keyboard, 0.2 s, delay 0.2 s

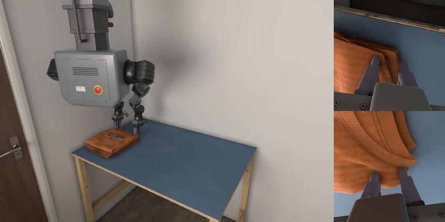R -251 834 1618, -11 98 -17, 53 20 82, 36. L -442 836 1748, -14 98 -15, 53 20 82, 36. Base. Camera 892, 0 37 93, 100 1 0

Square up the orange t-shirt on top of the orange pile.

R> r1 w1 x1 L> x1
